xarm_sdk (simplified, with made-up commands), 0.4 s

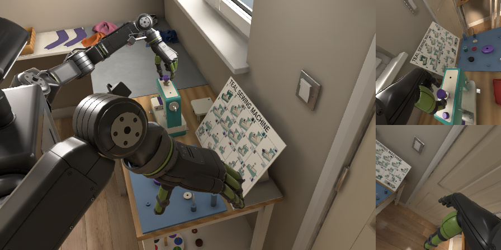R 360 -334 511, 0 0 -100, 100 0 0, 96, tips 15 -12 123, 21 106 124, 4 106 125, -13 107 122, -28 104 102. L 501 470 249, 0 0 -100, -65 76 1, 20, tips 15 -22 124, 15 -71 126, 6 -43 73, -10 -41 64, -22 -39 58. Base. Camera 261 -632 930, 22 73 -64, 96 -30 -1
right.set_servo_cartesian([360.4, -334.2, 510.7, -179.9, 0.0, 89.9])
right.set_gripper_position(850)
right.move_thumb(15.0, -11.9, 123.1)
right.move_index(21.1, 105.6, 124.2)
right.move_middle(4.0, 106.2, 125.3)
right.move_ring(-12.5, 106.7, 121.6)
right.move_little(-28.1, 104.3, 102.2)
left.set_servo_cartesian([501.2, 469.6, 249.3, 179.6, 0.0, -139.7])
left.set_gripper_position(175)
left.move_thumb(15.1, -22.4, 124.5)
left.move_index(15.2, -71.1, 125.7)
left.move_middle(6.4, -43.2, 73.1)
left.move_ring(-9.8, -40.9, 63.8)
left.move_little(-21.6, -39.5, 58.3)
base.move(0.0, 0.0, 0.0)

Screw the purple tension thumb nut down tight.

right.set_servo_cartesian([360.0, -334.0, 510.8, -180.0, -0.1, 89.9])
left.set_servo_cartesian([501.9, 471.2, 248.6, 179.7, 0.1, -102.3])
left.set_gripper_position(172)
left.move_thumb(15.0, -22.5, 124.5)
left.move_index(15.1, -71.4, 125.8)
left.move_middle(6.4, -43.9, 73.7)
left.move_ring(-9.8, -40.0, 65.9)
left.move_little(-21.4, -39.4, 58.5)
